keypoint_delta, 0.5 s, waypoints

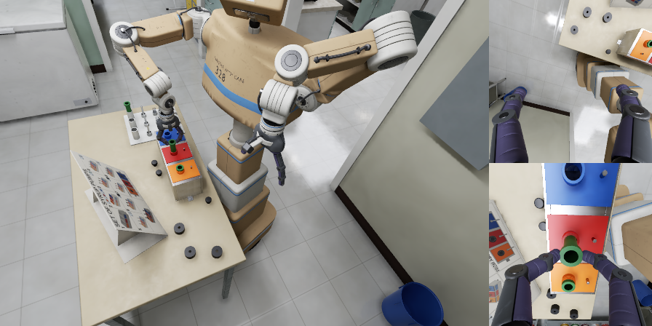R -241 879 807, 1 100 1, 91 -1 41, 26, tips 0 -20 145, 0 22 146. L 109 576 461, 0 100 0, -70 0 71, 126, tips 0 75 146, 0 -74 147. Base. Camera 1093, 8 78 63, 100 -10 0

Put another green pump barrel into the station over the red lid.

R500544500514500506487500494t500523489i500466483 L500500500 B500500500
